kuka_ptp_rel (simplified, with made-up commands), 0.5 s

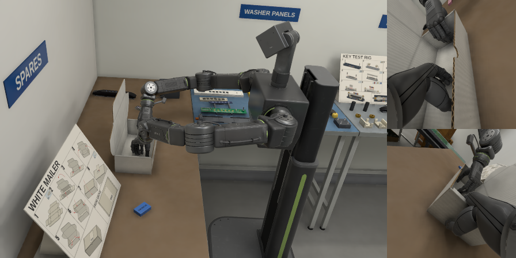R joints 67 39 -70 70 111 -69 -70, 568 -158 824, 2 10 -99, 2 99 10, 4, tips 12 31 102, 17 47 105, 3 48 104, -10 50 101, -24 49 91. L joints 93 24 -113 81 100 -38 -7, 565 28 818, -5 9 -99, -49 86 10, 45, tips 13 -11 104, 17 -68 105, 3 -69 105, -11 -68 102, -23 -71 91. Torso joints 637. Base. Camera 437 1279 1709, -5 -86 -51, -100 1 8

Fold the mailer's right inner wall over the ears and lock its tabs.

R: PTP_REL {A1 1.74, A2 1.14, A3 0.51, A4 2.42, A5 0.02, A6 -1.25, A7 2.57}
R: GRIP(3.1)
R: SET_thumb({thumb_x -3.3, thumb_y -15.8, thumb_z 4.9})
R: SET_index({index_x 0.6, index_y 9.8, index_z 3.2})
R: SET_middle({middle_x -0.2, middle_y 4.1, middle_z 1.1})
R: SET_little({little_x -0.3, little_y 2.5, little_z 0.8})
L: PTP_REL {A1 0.20, A2 0.18, A3 -0.11, A4 0.45, A5 -0.22, A6 0.11, A7 0.35}
L: GRIP(48.6)
L: SET_index({index_x 2.2, index_y -1.7, index_z -1.1})
L: SET_middle({middle_x -0.2, middle_y 1.1, middle_z -0.1})
